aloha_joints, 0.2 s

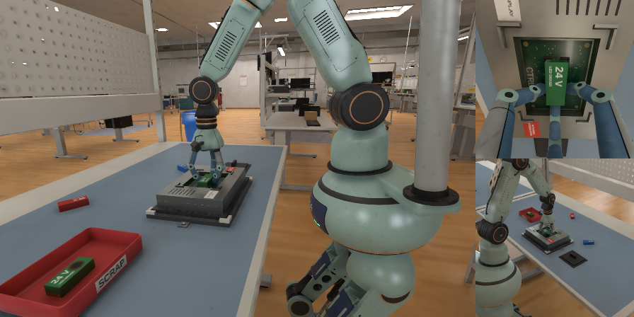R joints 2 18 123 1 32 39, 381 -12 917, -1 0 -100, 75 -66 -1, 31, tips 0 -24 146, 22 14 146, -17 10 146. Torso joints 276. Base. Camera 271 679 1169, 3 -96 -27, -100 -3 -2
[0.031, 0.307, 2.145, 0.009, 0.559, 0.677, 0.22, 0.000, -0.024, 0.146, 0.022, 0.014, 0.146, -0.017, 0.010, 0.146, 0.276, 0.000, 0.000, 0.000]

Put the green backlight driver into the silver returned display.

[0.032, 0.278, 2.142, 0.009, 0.590, 0.677, 0.32, 0.000, -0.032, 0.146, 0.029, 0.017, 0.146, -0.026, 0.015, 0.146, 0.276, 0.000, 0.000, 0.000]
